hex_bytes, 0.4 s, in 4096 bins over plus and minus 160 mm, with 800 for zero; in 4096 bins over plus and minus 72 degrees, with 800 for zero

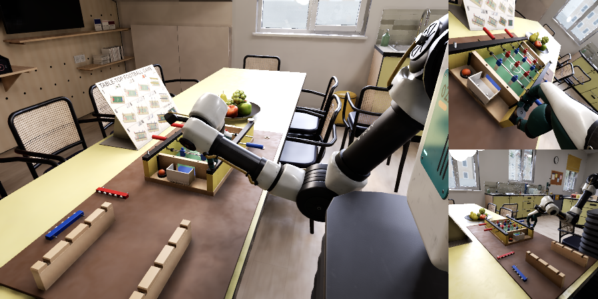R -35 418 754, 0 100 1, 14 -1 99, 17, tips 13 31 123, 24 63 125, 6 63 124, -10 43 56, -22 42 51. Base. Camera 1286, 0 45 90, 100 0 0

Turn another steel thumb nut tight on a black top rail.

7FE8017FC800800800BD27A06F584381789181E7FF88E81B800800800800800800800800800
